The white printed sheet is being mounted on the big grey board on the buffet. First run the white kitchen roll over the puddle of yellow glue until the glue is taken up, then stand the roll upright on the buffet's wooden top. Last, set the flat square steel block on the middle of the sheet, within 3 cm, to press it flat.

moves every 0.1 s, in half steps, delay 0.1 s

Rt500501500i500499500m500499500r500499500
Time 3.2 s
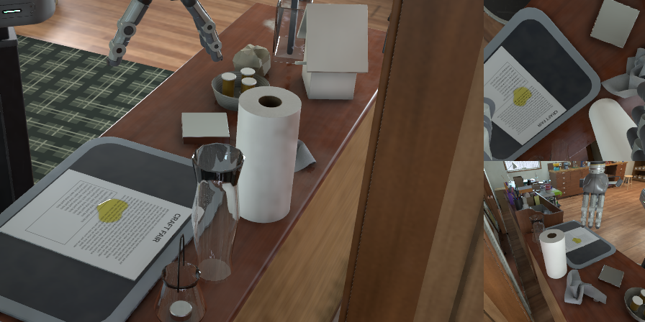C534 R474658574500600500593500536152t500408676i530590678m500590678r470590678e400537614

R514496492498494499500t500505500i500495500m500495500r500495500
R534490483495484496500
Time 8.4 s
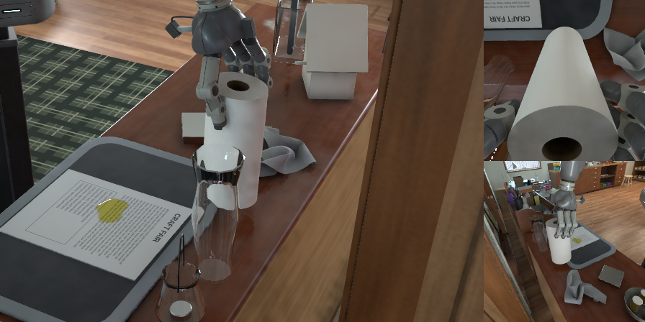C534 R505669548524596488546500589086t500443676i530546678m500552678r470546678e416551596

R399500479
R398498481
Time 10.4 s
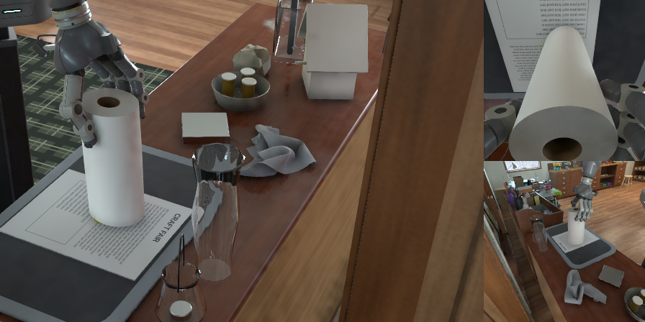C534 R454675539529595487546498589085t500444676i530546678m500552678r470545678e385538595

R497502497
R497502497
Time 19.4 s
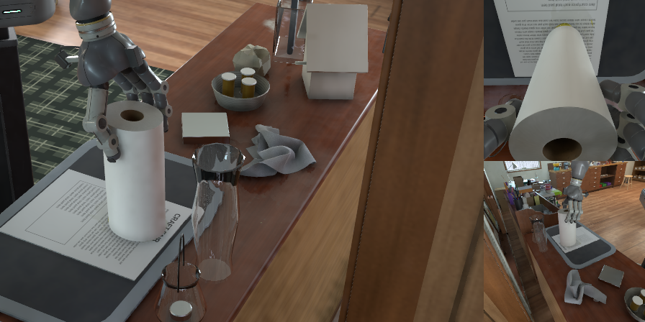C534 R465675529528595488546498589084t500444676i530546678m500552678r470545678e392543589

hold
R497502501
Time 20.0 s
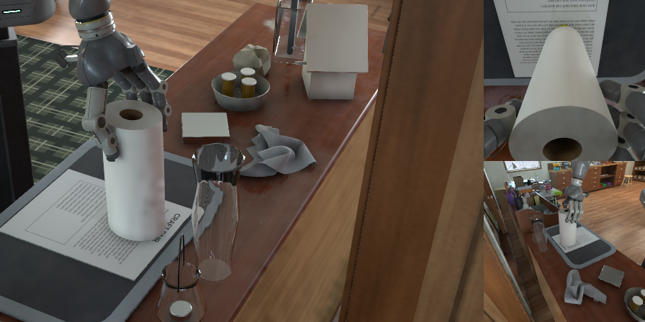C534 R464675530528595487546498589084t500444676i530546678m500552678r470545678e392543589

R491500518
R489500524
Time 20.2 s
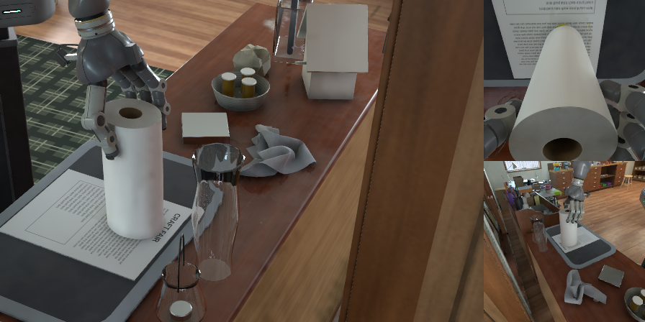C534 R464675532528595487546499589084t500444676i530546678m500552678r470545678e392542590

R488500526
R488500526
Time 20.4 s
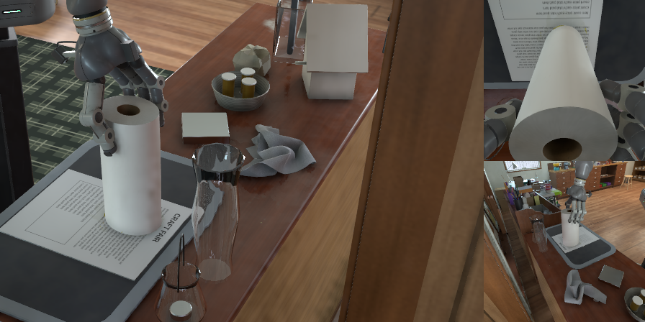C534 R462675534528595487546498589084t500444676i530546678m500552678r470545678e391541591

R490500522
R490500520
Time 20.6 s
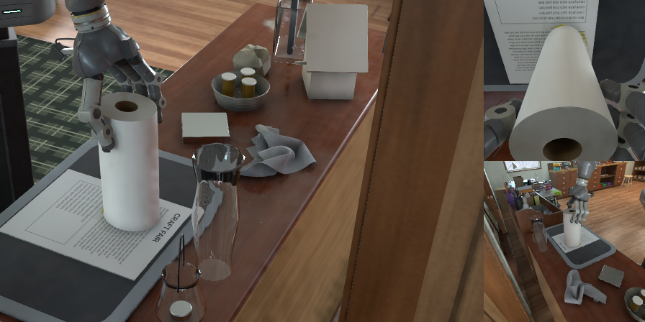C534 R461675538528595487546499589084t500444676i530546678m500552678r470545678e389540594

R493502514
R495502509
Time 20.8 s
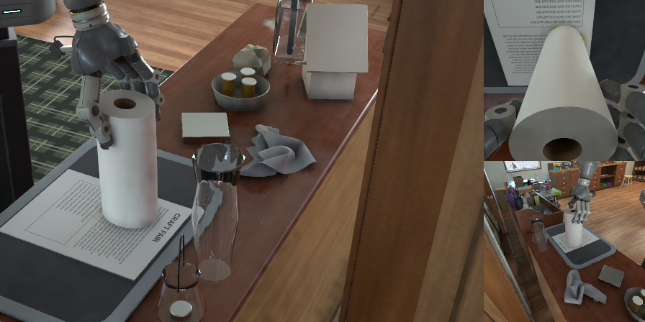C534 R460675539528595487546499589084t500444676i530546678m500552678r470545678e389539595

hold
R499502502
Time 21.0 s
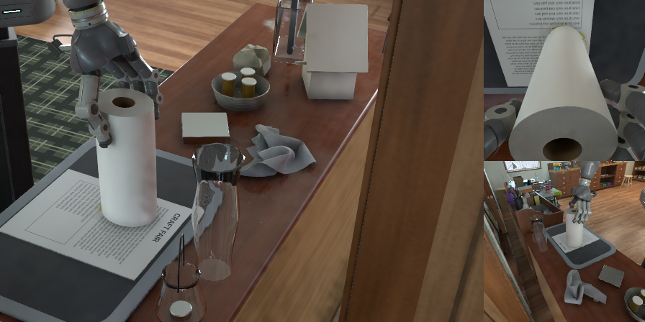C534 R460675540528595487546499589084t500444676i530546678m500552678r470545678e389539595

hold
hold
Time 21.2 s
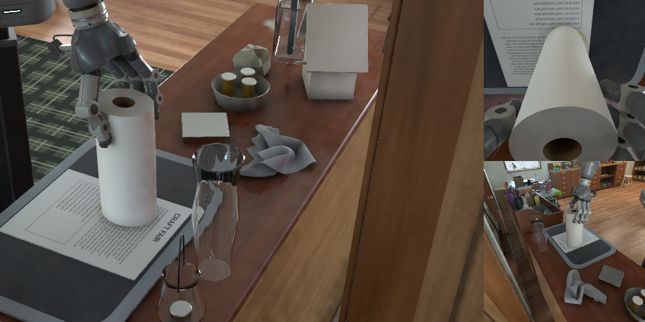C534 R460675540528595487546499589084t500444676i530546678m500552678r470545678e389539595

R504484501
R512466502
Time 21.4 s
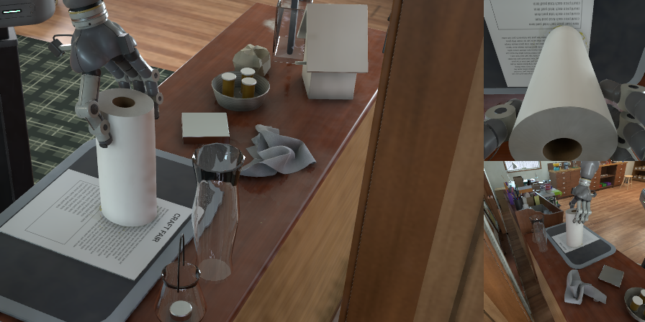C534 R460675540528595487546498589084t500444676i530546678m500552678r470545678e389539595

R540466507
R572480514
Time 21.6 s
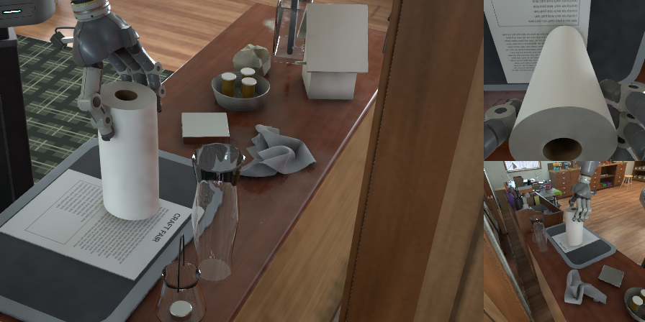C534 R464670541528595487546498589084t500444676i530546678m500552678r470545678e389538597

R592492517
R596498517
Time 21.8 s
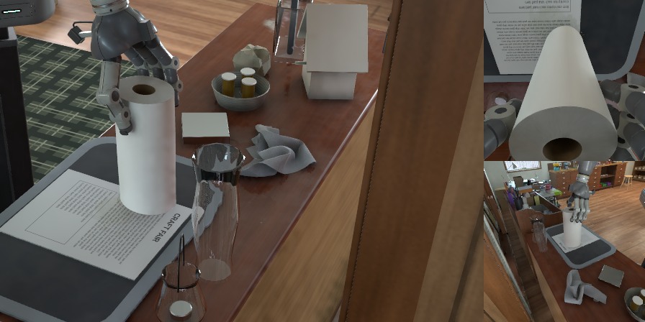C534 R471669542528595488546498589084t500444676i530546678m500552678r470545678e391539597

R596498519
R596498519
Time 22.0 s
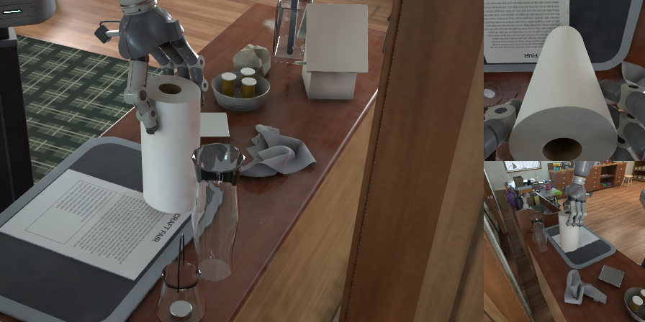C534 R482669544528595488546498589084t500444676i530546678m500552678r470545678e397541596

R597498519e562528506
R596498519
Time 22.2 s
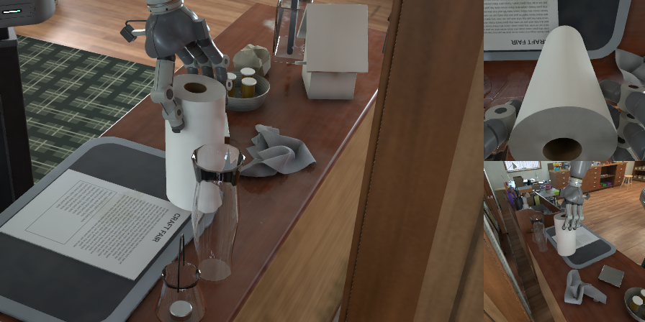C534 R492669546527595488546498589084t500444676i530546678m500552678r470545678e404544596

R595498521
R592498517
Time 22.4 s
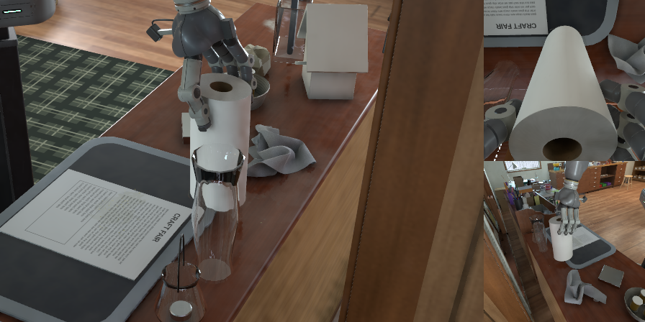C534 R503669548527595488546498589084t500444676i530546678m500552678r470545678e411548596

R585502517
R572510514
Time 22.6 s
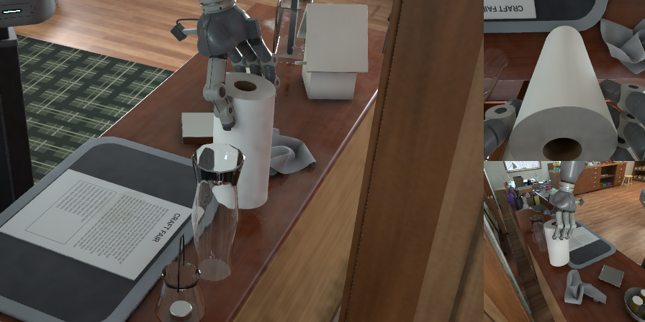C534 R513669550527595488546498589084t500444676i530546678m500552678r470545678e417552596

R546524509
R520536503
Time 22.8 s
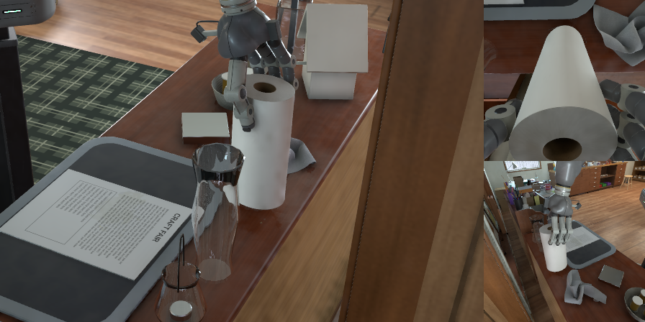C534 R521671551527595488546498589084t500444676i530546678m500552678r470545678e422556596

R506534502
R500524500
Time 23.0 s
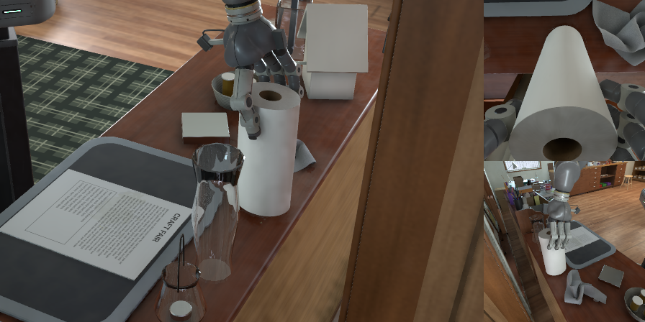C534 R522676551527595488546498589084t500444676i530546678m500552678r470545678e425559596

R498510499
R498502499500500500500
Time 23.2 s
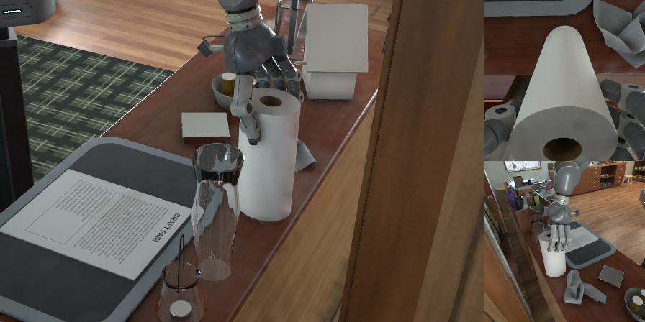C534 R523678551528595488546498589084t500444676i530546678m500552678r470545678e426560595

hold
hold
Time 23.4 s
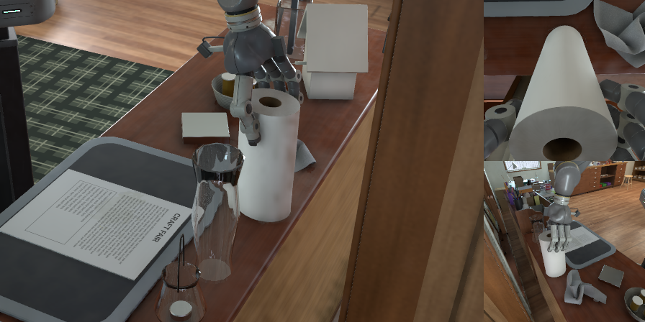C534 R523678551528595488546498589084t500444676i530546678m500552678r470545678e426561595

R497500501t500514499i500492499m500494499r500493499
Rt500500501i500499500m500499500r500499500
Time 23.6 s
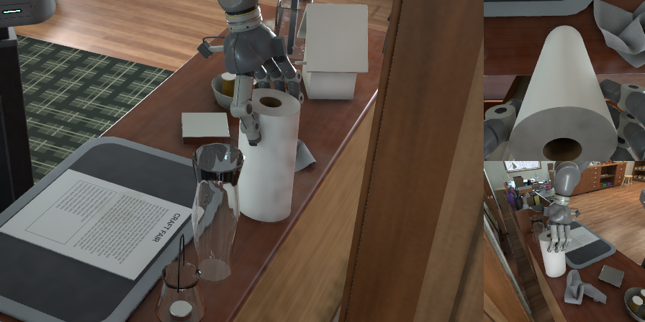C534 R523678551528595488546498589084t500444676i530546678m500552678r470545678e427561595

Rt500498500i500502500m500502500r500502500
Rt500498500i500503500m500503500r500503500
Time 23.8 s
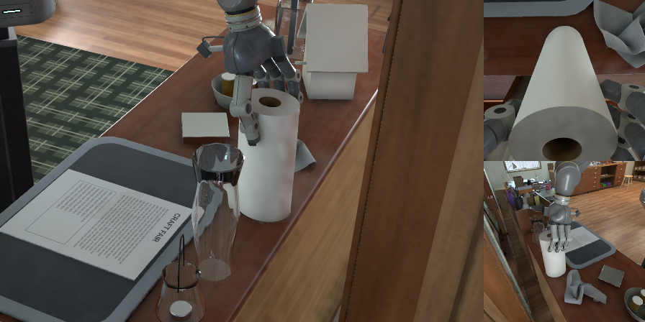C534 R522678551528595488546498589089t500441676i530547678m500553678r470547678e426560595

Rt500498500i500504500m500504500r500504500
Rt500494500i500512500m500507500r500512500
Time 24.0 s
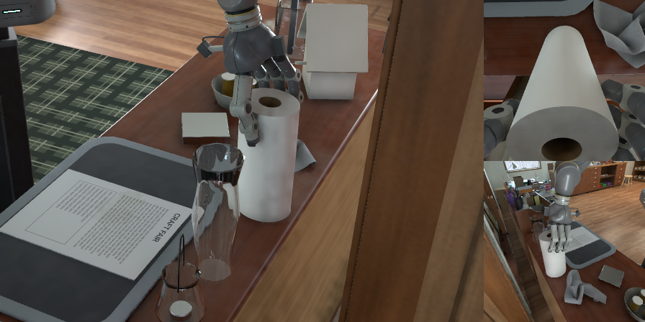C534 R522678551528595488546498589091t500440676i530549678m500555678r470548678e426560595

Rt500484500i500522500m500515500r500523500
Rt500480500i500524500m500520500r500531498
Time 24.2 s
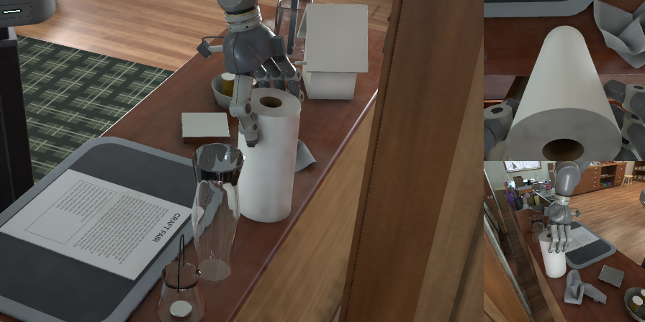C534 R522678551528595488546498589098t500438676i530555678m500558678r470554678e426560595

Rt500485500m500515500r500520499
Rt500493500i500508500r500507500
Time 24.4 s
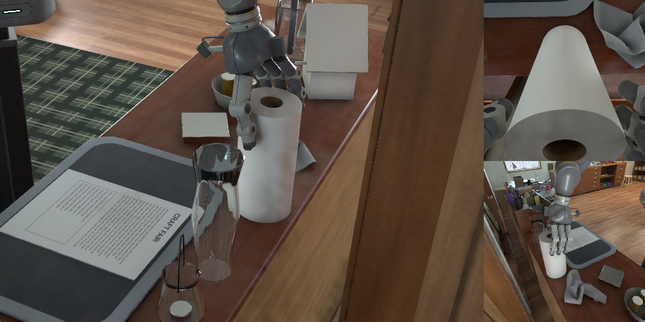C534 R522678551528595488546498589123t500425676i530571678m500571678r470574678e426561595

hold
hold
